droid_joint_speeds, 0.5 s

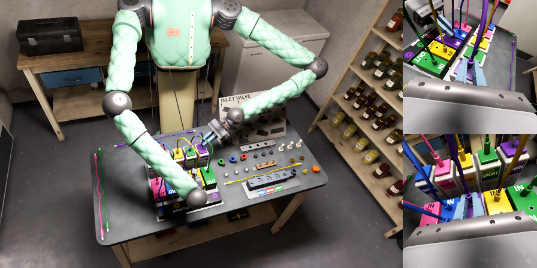R joints 77 10 -112 56 -52 114 -144, 753 -29 109, -86 -16 -48, -18 98 -1, 13. L joints 63 59 -97 126 -148 16 30, 609 82 166, 38 -79 -49, -90 -43 0, 13. Torso joints 865. Base. Camera 1426 -118 1210, -64 14 -76, 13 99 8

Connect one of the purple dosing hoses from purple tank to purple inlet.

[-0.03, -0.02, -0.01, -0.04, -0.02, -0.01, -0.03, 1.00, -0.14, -0.01, 0.12, -0.03, 0.10, 0.01, -0.16, 1.00, 0.001, 0.000, 0.000, 0.000]
